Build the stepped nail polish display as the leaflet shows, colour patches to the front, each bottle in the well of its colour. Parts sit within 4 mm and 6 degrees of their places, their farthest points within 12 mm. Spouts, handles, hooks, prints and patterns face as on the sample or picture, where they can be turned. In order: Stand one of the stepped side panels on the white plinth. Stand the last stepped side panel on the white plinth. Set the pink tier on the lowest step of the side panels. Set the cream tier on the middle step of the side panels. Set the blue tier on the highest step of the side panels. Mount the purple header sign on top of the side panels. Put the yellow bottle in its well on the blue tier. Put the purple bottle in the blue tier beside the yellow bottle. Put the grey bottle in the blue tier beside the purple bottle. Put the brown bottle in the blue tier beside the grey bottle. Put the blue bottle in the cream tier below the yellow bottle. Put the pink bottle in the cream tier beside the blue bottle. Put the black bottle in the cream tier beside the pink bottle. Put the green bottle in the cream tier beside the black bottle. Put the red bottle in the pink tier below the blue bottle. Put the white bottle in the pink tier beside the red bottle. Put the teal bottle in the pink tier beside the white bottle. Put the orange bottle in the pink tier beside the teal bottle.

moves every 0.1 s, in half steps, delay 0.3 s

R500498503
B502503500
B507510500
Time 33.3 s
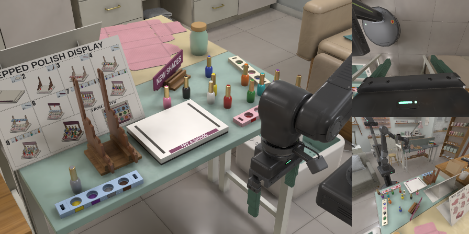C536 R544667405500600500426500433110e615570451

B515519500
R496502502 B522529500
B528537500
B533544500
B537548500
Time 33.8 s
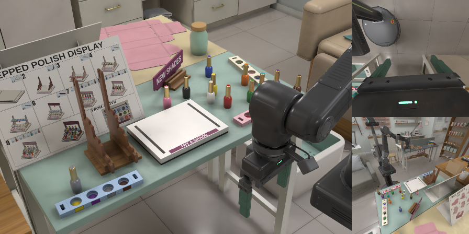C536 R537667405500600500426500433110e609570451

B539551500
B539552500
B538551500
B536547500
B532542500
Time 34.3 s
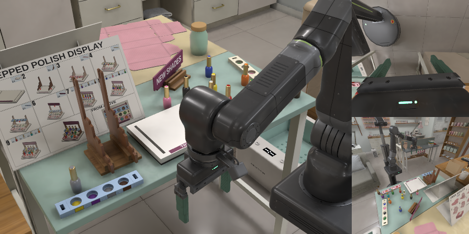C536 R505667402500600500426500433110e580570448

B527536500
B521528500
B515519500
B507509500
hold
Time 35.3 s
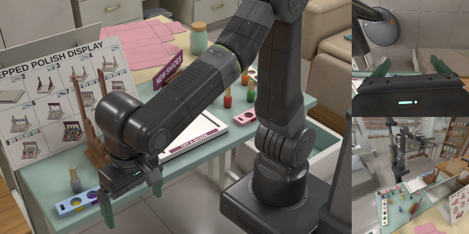C536 R473667399500600500426500433110e543570445

hold
R500496503
R500486503e498486499
R502470501e498470499
R502458501e500460500
R502458501e500460500
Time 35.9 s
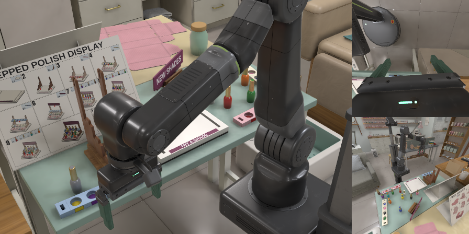C536 R472667399500600500426500433110e543570445

R500466503e498464499
R500484503e497480498
hold
hold
hold
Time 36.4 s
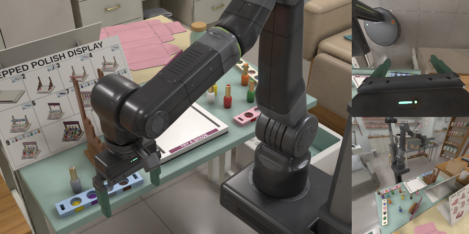C536 R472658399500600500426500433110e543561445

hold
R498504519500500500460
R495512539500500500460
R490522563500502500460
R486530580
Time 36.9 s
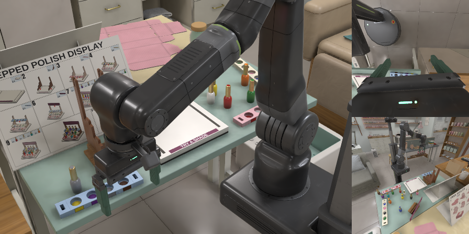C536 R472657399500600500426500433110e543560445

R484534593500502500460
R483536598500502500462
R485536599500504500500
R486536597
R484538596502504501500
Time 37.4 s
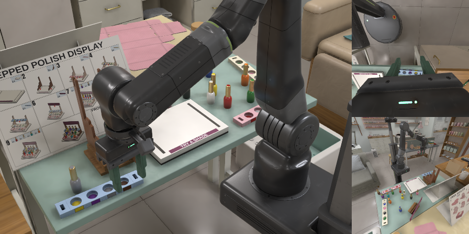C536 R469665419500600500425500434042e542560450

R483538598
R483536598502504501500
R485536599
R486536597500504500500
R486536597501504498500
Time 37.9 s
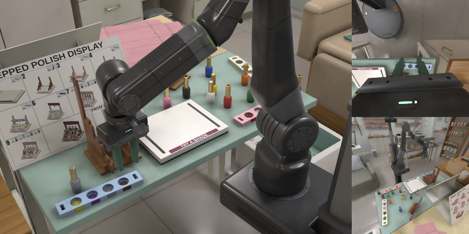C536 R464675445500600500423500436033e537560454

R484536596503504500500
R483536598502504501500
R484536596
R484536596502504501500
R484536596
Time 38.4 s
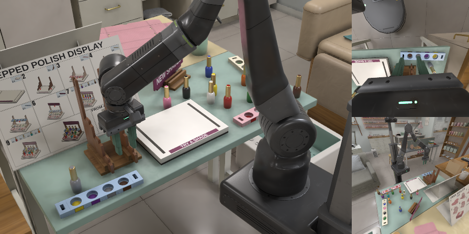C536 R460684468501600500421501439033e527563460

R484536596501504498500
R484536596
R485536595502504501500
R488532584
R490526568
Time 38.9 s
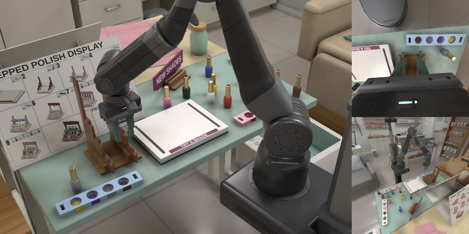C536 R454696497502600500419501442033e514569471

R493518548
R497510530
R500502513
hold
R503498500
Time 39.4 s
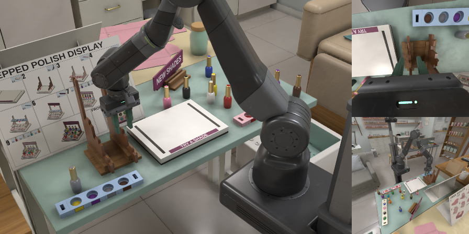C536 R451703516501600500418501443033e504576482

hold
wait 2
R504498498
R504496498
hold
R503498500
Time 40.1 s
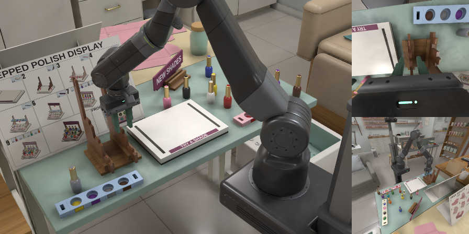C536 R451703517501600501418501443033e504576483

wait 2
R502512501501502498500
R499528504502502497500
R494540511502502497500
R492544517501502498500
R495536514501502498500
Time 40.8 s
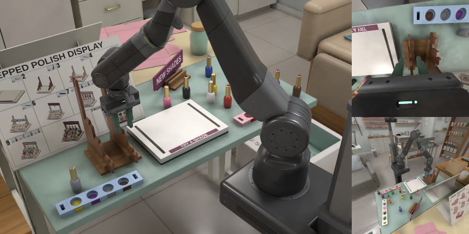C536 R451704517501600501418502443033e503577483

R497522510
hold
R502500501
hold
hold
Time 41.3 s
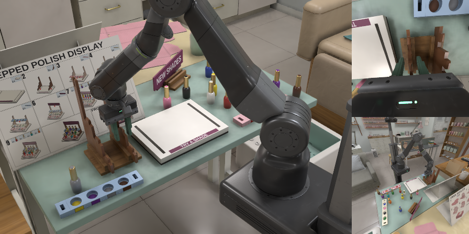C536 R449714520504600502417504445033e496583486

R503500500500500500467
hold
R503498500
hold
hold
hold
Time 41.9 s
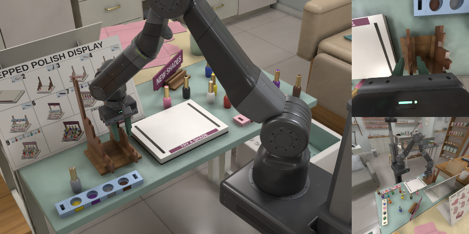C536 R449714520504600502417504445033e495584486

R503496500
R503484500
R504472501
R509464505
R520464510
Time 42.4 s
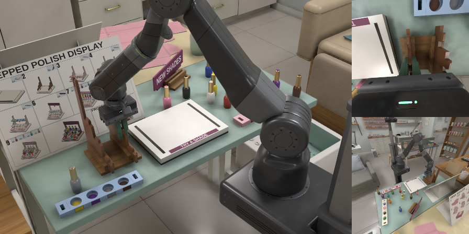C536 R449714520504600502417504445008e495583486

R546476525
R570488541499500502500
R585496550
R590498554499498502500
R593500553
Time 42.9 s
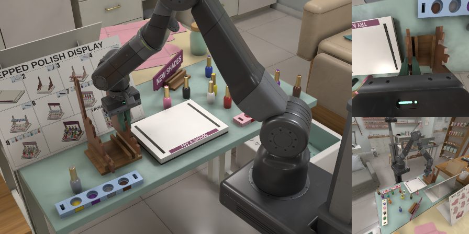C536 R452707522504600502417504445008e502579486

R594500555
R593502553502498501500
R593500553
R593500553499498502500
R593500553
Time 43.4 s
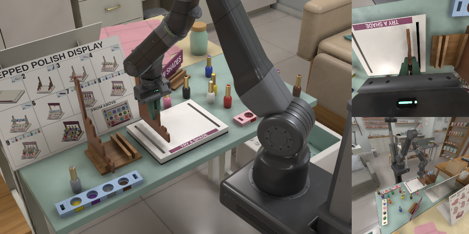C536 R477707537502600501417502444008e513574495

R593500553
R591500549500498500500
R582500545
R568500540502500501500
R546500528
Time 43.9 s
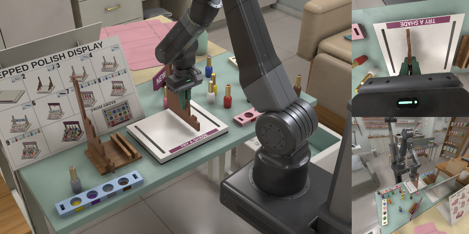C536 R502708552501600500418500443008e524572505

R529500515
R514498505
R504498501
hold
hold
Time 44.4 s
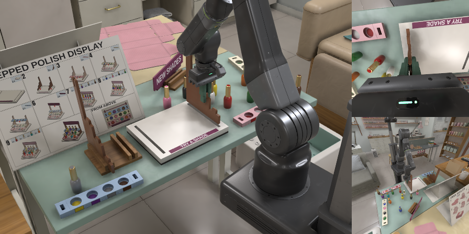C536 R517708561500600500419500442008e532572511

hold
hold
hold
R500498497
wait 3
R500502497
R500506497
R500508497
R500508497
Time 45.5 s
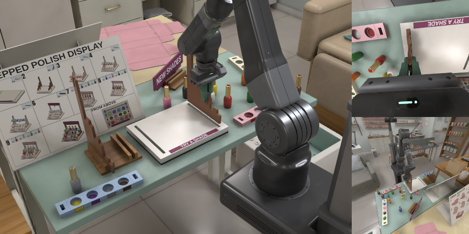C536 R518708561500600500419500442008e532572512

R501510496
R501510498
R501508498
R501508498
R501510498
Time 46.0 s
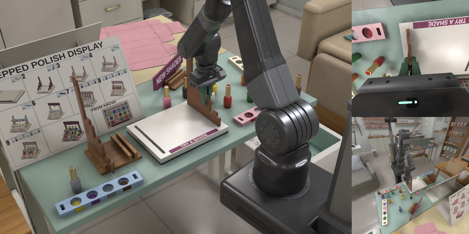C536 R518711561500600500419500442008e531574513

R501512498
R501512498
R501512498
R501514498
R501514498
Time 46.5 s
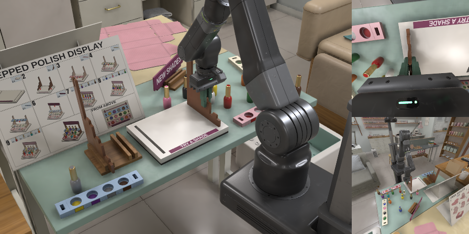C536 R518713561500600500419500442008e529575515

R501512498
R501514498
R501516498
hold
R501514498
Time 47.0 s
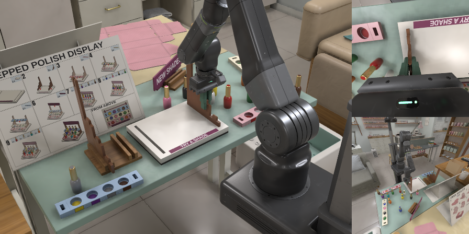C536 R518716561500600500419500442008e528576517

R501510498
R501504498
R502500497
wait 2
R501500498500500500526
hold
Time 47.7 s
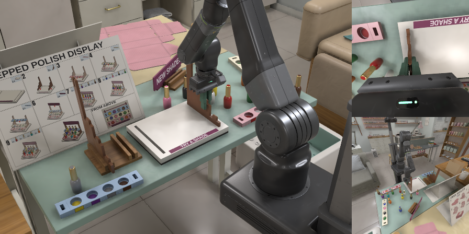C536 R518716561500600500419500442008e528576516

hold
hold
hold
hold
R502494497
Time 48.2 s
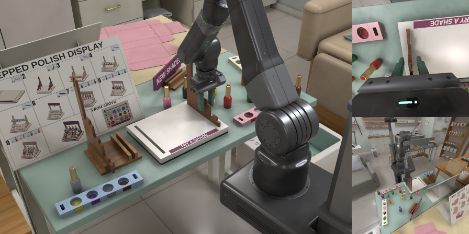C536 R518716561500600500419500442034e528577516

R505478491
R506454482
R504428472
R494414462
R475414453501500498500
R457422447
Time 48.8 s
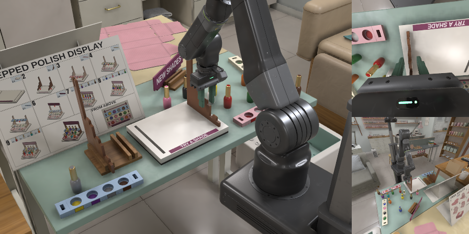C536 R518711560500600500419500442034e531573512

R440436444
R425452443500502500500
R413468443
R407480444498502499500
R404492444
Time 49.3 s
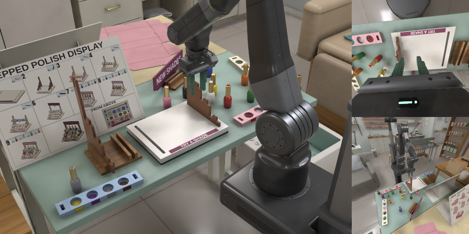C536 R508689546501600501418501442034e539563491

R404500444500500500500
R404508444
R404514444500502500500
R406520445
R407526447
